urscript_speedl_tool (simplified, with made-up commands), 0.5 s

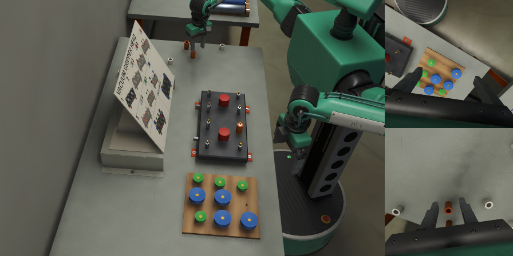R 79 1069 1542, 0 100 -1, -84 0 -55, 44. L 319 887 757, 0 100 0, 28 0 -96, 110. Base. Camera 1151, 4 72 69, 100 -5 0

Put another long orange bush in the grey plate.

right: speedl(in_tool([-0.062, -0.019, 0.038, 0.00, 0.00, 0.00]), a=5)
right: rq_move(152)
left: speedl(in_tool([0.000, -0.001, 0.000, 0.00, 0.00, 0.00]), a=5)
left: rq_move(0)
set_base([0.000, 0.000, 0.000])
